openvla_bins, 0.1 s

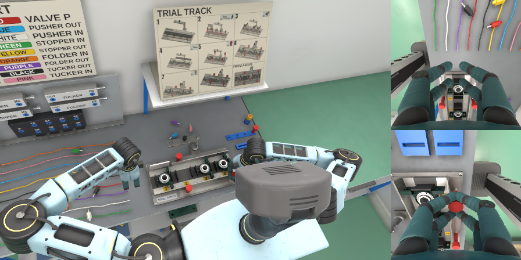R 163 188 1133, -23 54 81, 31 83 -46, 0, tips 19 -4 129, 19 5 129, -19 5 130, -19 -5 130. L -238 178 986, -15 52 84, -29 -84 46, 11, tips 19 14 131, 19 -14 131, -19 -14 131, -19 14 131. Base. Camera 1107, 15 -52 -84

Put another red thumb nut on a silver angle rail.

128 128 130 128 128 128 0 128 128 128 128 128 128 128 128 128 128 128 128 128 128 128 128 128 128 26 128 128 128 128 128 128 128 128 128 128 128 128 128 128 128
